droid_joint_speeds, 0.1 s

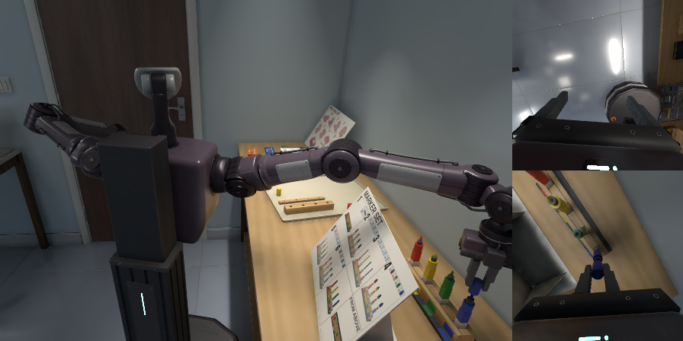R joints 29 119 -117 31 -39 83 -125, -119 -821 182, 0 1 -100, -29 -96 -1, 21. L joints -35 116 18 114 -64 12 128, 404 380 3, 0 0 -100, 0 -100 0, 110. Torso joints 581. Base. Camera -757 -399 706, 90 14 -41, 17 -99 2

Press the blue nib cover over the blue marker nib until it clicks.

[0.04, 0.08, 0.12, 0.15, -0.10, -0.19, -0.08, 0.89, 0.00, 0.00, 0.00, 0.00, 0.00, 0.00, 0.00, 0.00, -0.001, 0.000, 0.000, 0.00]
